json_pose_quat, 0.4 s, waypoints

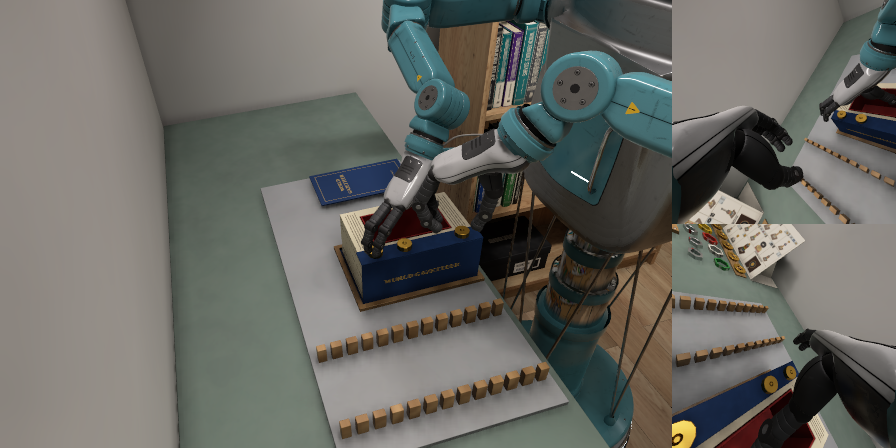R 479 53 149, 0 0 -100, 87 49 0, 96, tips 15 -36 107, 21 130 107, 4 130 109. L 483 228 311, 0 0 -100, -90 43 0, 35, tips 16 -22 124, 24 -72 126, 7 -72 125. Base. Camera 756 698 748, -18 -75 -64, -96 28 -5
{"right": {"position": [0.479, 0.053, 0.149], "rotation": [0.001, -0.504, -0.864, -0.001], "gripper": 0.096, "thumb": [0.015, -0.036, 0.107], "index": [0.021, 0.130, 0.107], "middle": [0.004, 0.130, 0.109]}, "left": {"position": [0.483, 0.228, 0.311], "rotation": [0.000, 0.534, -0.845, 0.002], "gripper": 0.035, "thumb": [0.016, -0.022, 0.124], "index": [0.024, -0.072, 0.126], "middle": [0.007, -0.072, 0.125]}, "base": [0.000, 0.000, 0.000]}

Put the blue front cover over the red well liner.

{"right": {"position": [0.475, 0.014, 0.160], "rotation": [0.000, -0.453, -0.891, -0.002], "thumb": [0.015, -0.031, 0.112], "index": [0.021, 0.125, 0.112], "middle": [0.004, 0.124, 0.114]}, "left": {"thumb": [0.015, -0.021, 0.124]}}
